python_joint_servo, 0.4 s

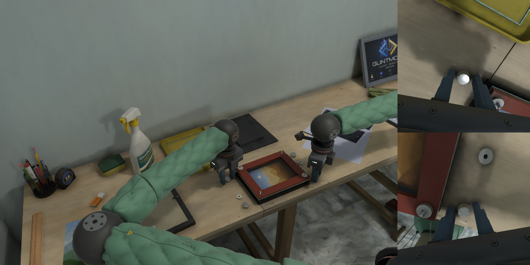R joints 85 44 -88 132 86 -91 -123, 550 -91 14, 0 0 -100, 50 -86 0, 33. L joints 92 49 -95 116 89 -86 77, 694 187 14, 0 0 -100, 18 -98 0, 33. Torso joints 450. Camera -35 563 844, 75 -29 -60, -42 -90 -9
right.servo_j([1.485, 0.762, -1.529, 2.297, 1.508, -1.596, -2.139])
right.gripper.move(0.033)
left.servo_j([1.605, 0.859, -1.655, 2.018, 1.557, -1.507, 1.342])
left.gripper.move(0.033)
torso.move(0.450)

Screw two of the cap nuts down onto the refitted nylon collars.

right.servo_j([1.484, 0.762, -1.530, 2.297, 1.508, -1.596, -2.138])
right.gripper.move(0.000)
left.servo_j([1.604, 0.858, -1.656, 2.016, 1.557, -1.506, 1.341])
left.gripper.move(0.001)
